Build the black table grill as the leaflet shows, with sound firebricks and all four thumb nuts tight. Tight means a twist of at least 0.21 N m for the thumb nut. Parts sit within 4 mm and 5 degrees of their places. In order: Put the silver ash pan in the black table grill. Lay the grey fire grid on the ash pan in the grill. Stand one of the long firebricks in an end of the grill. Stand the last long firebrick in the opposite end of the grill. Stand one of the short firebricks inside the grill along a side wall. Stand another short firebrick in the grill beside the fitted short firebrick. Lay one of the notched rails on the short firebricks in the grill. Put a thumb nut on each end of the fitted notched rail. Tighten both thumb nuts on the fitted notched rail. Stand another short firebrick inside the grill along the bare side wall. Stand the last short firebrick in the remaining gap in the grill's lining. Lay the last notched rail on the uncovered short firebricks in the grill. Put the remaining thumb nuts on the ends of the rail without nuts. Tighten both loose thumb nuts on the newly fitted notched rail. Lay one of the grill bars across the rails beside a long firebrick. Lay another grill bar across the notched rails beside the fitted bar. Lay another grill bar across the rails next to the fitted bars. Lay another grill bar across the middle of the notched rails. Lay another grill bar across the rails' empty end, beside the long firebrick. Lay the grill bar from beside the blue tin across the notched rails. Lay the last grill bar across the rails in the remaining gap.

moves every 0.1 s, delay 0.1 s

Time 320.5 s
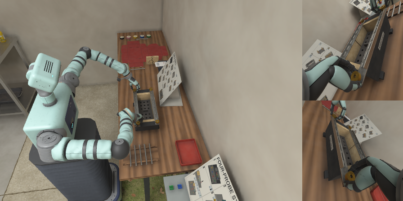C546 R480759445499600500575501567022t513523604i520558606m506558605e467691357 L469759530499600501410499543022t513479604i520443606m504445604e382685548

R499498499500552499500t500501500m499497499 L499497498499552500500t500493499i499505499m501501500
R499498499499552499500t500504499i499496499 L499498498499553500500t500490498i500506499m500503499
R499497499499545499500t500502500i500498500m500499500 L498498498500546500500t500496499i500503499m500502499
R499497498499535499500t500501500i500501500m500501500 L498498498501536500500t499501500i500499500m500501500
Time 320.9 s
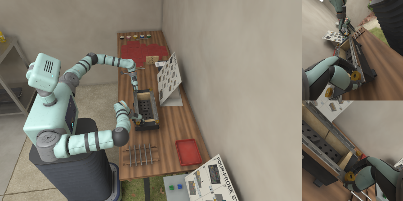C546 R480759445499600500600501496022t513522604i520557605m505557605e465691372 L470758529501600499466501594022t514478604i520443606m505444605e392697546

R498497498500514499500t501500500i500502500m500502500 L499498498501515501500t499503500m500499500
R498498499500491499500t501499500i500503500m500503500 L499498498501491501500t499503500i500498500m500499500
R499499499500470500500t501498500i500503500m500504500 L498498498501470501500t500503500i500497500m500498500
R499499498500454501500m500502500 L497498499501454500500t500502500
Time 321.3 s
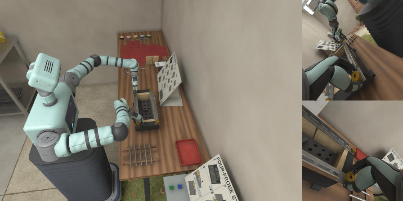C546 R480759445500600500599500489026t514520605i520559606m505559605e463690378 L470758529500600500473500596026t513481604i520441606m505443605e397700544

R498499498500447500500e507509455 L498498499501447500500t500501500m500498500
R499499498500446500500i500501500 L499498499500446500500m500498500
R500499498501449500500t499499500 L499498499500450499500m500498500
R500498499501455501500 L499498498500456499500
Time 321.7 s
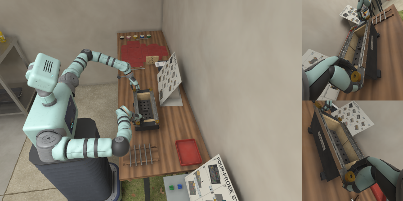C546 R480759445500600499579501562029t514519605i520561606m505561605e466693361 L469759530498600501413498549030t513482604i520439606m505441605e384690548

R499499499500459501500e500491486 L499498498500460499500m500499500
R499499499501459501500e501486496 L499499498500461499500
R500497500501459501500i500499500 L499498499500459499500
R501497500501457500500e499521500 L499498499501456499500
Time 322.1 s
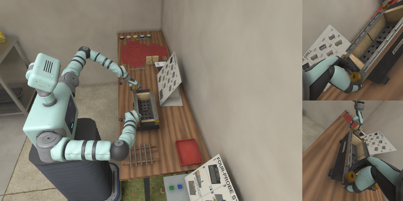C546 R480759445500600498527502596030t513518605i520561606m505561605e467690354 L469759529498600499401498489030t513482604i520439606m505440605e381685548

R500497499501451500500 L500497499501451499500
R499498498501452501500t500505500i500495500m500496500 L501497498501452499500t499496500i500506500m500504500
R499498500502465501500m500495500 L501497499502465500500t499495500m500505500
R499498500501483501500t500502500i500498500m500499500 L499498500502483500500m500504500
